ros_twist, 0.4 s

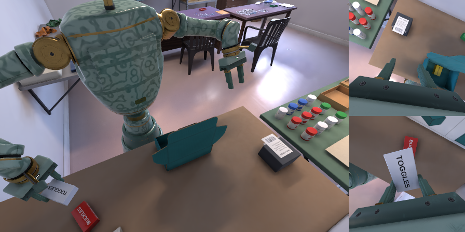R 352 -437 182, 1 1 -100, 61 -79 0, 54. L 428 342 315, 46 2 -89, 0 -100 -2, 59. Base. Camera 749 -206 723, -57 39 -72, 58 81 -2

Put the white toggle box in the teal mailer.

right_twist: {linear: {x: 0.000, y: 0.000, z: 0.000}, angular: {x: 0.00, y: 0.00, z: 0.00}}
right_gripper: {position: 0.037}
left_twist: {linear: {x: 0.000, y: -0.001, z: 0.000}, angular: {x: 0.00, y: 0.00, z: 0.00}}
left_gripper: {position: 0.059}
cmd_vel: {linear: {x: -0.022, y: 0.096}, angular: {z: -0.121}}
